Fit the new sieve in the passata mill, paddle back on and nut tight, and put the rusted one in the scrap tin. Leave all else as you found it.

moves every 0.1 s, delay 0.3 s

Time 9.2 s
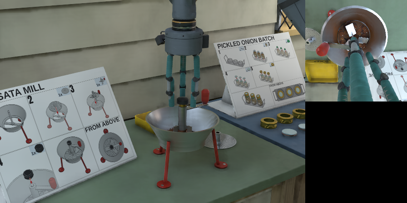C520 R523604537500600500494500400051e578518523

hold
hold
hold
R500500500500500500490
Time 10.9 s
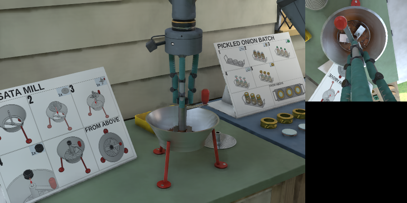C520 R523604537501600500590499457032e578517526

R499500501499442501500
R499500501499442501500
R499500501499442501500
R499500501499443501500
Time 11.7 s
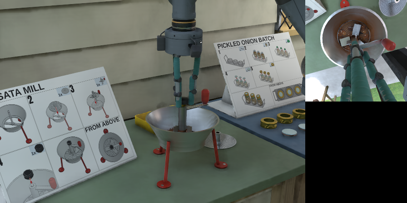C520 R523604537500600501540499592032e579517531

R499500501499443500500
R499500500499443500500
R499500500499443500500
R499500500499443500500
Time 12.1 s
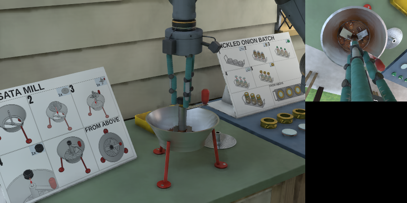C520 R523604537500600501458499591032e580517534

R499500500499443500500
R499500500499443500500
R499500500499443500500
R499500500499443500500
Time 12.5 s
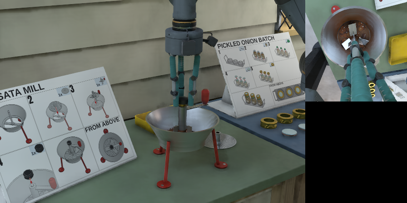C520 R523604537500600501404500528032e580517536

R499500500499447500500
R499500500499467500500
hold
R499500500499498500500
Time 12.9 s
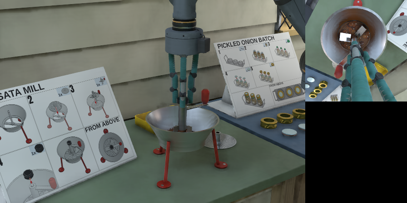C520 R523604537500600500415500447032e580518538

hold
hold
R500500500499501500511
R500500500499506500500
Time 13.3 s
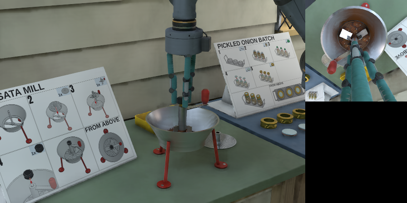C520 R523604537500600500428500431032e580518539

R500500500499526499500e499498495
R500500499500547499500
R500500498500557499500
R501500500500560500500
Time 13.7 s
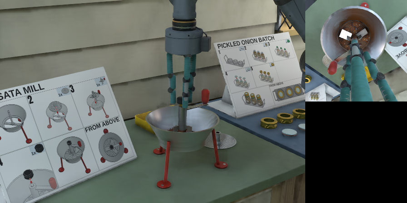C520 R523604537500600499418499443043e580518539

R501500502500560500500
R500500500500560499500
R500500499500559499500
R499500500500559499500
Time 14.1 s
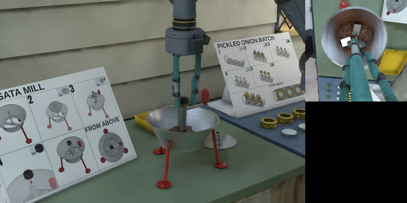C520 R523604537499600499401500515043e580517537

R500500500500559499500
R500500500500558499500
R500500500501559500500
R500500500501560500500
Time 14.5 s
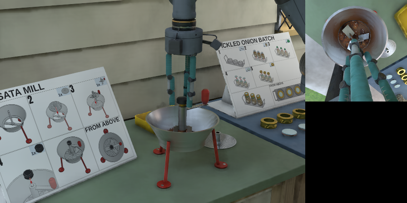C520 R523604537500600499449501586043e580517535

R500500500500560500500
R500500500500558500500
R500500500500559499500
R500500500500559499500
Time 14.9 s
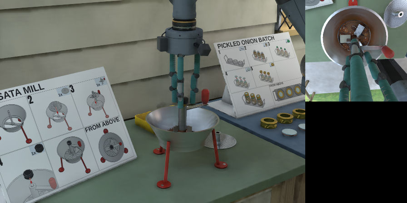C520 R523604537500600500534500594043e580516532

R500500500500560500500
R500500500500559500500e500501489
R500500500500559499500
R500500499501559499500
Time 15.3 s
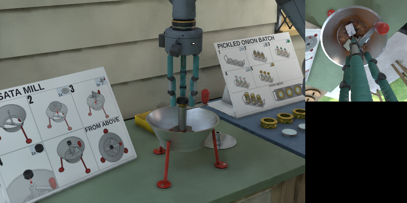C520 R523604537500600499594500534043e579517530

R500500500501559499500
R500499501501559500500
R500500500500558500500
R500500499500554499481
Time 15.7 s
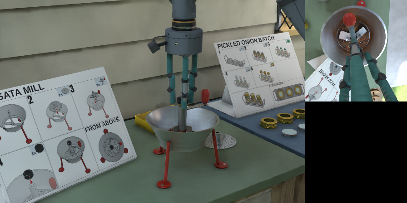C520 R523604537500600499586500448043e579517526

R500500500500535499500
R500500500501507500500
R500500500500476501500
R500500500500452500500
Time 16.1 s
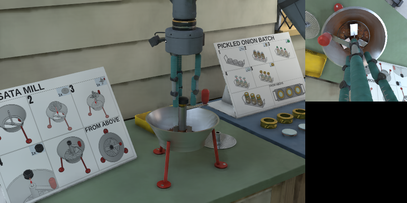C520 R523604537500600499522499402041e579518524

R500500500500442500500
R500500500500440501500
R500500500500439501500
R500500500500439501500
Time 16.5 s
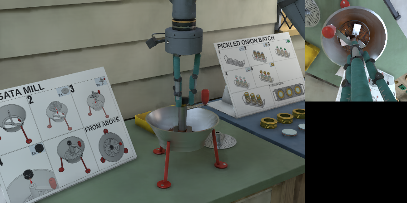C520 R523604537500600500560500420032e579518524

R500500500500440501490
R500500500500440501500
R500500500499441501500
R500500500499440501500
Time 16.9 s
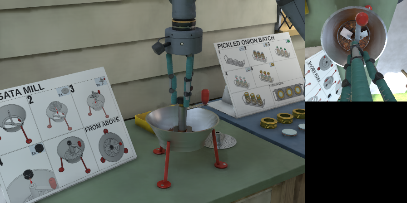C520 R523604537500600500600500498032e579517527

R500500500499440501500
R500500500499439501500
R500500500499439501500
R500500500499440501500
